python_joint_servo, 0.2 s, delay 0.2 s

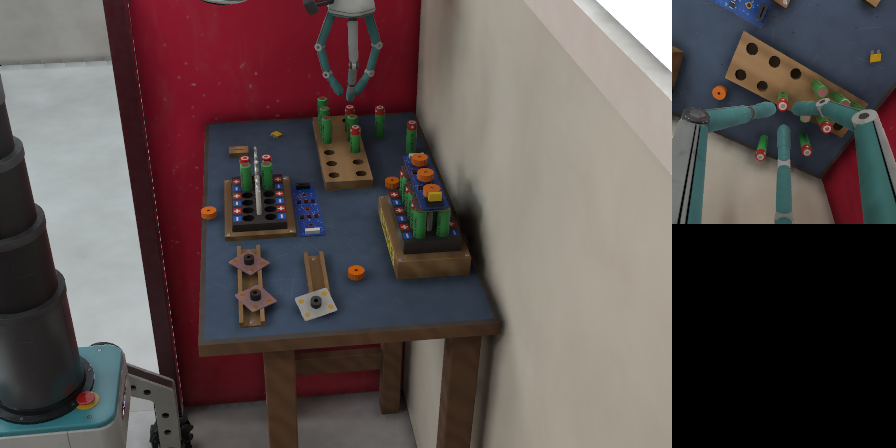R joints 77 2 -90 71 78 -85 -18, 608 116 142, -1 0 -100, 4 100 0, 21, tips 0 -17 200, 15 9 200, -15 8 199. Torso joints 455. Camera 410 -1320 804, 10 83 -55, 99 -12 -1
arm.servo_j([1.340, 0.032, -1.579, 1.246, 1.361, -1.487, -0.310])
arm.gripper.move(0.021)
arm.move_thumb(0.000, -0.017, 0.200)
arm.move_index(0.015, 0.009, 0.200)
arm.move_middle(-0.015, 0.008, 0.199)
torso.move(0.455)

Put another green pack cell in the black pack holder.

arm.servo_j([1.288, -0.014, -1.624, 1.132, 1.323, -1.404, -0.380])
arm.move_middle(-0.015, 0.009, 0.199)
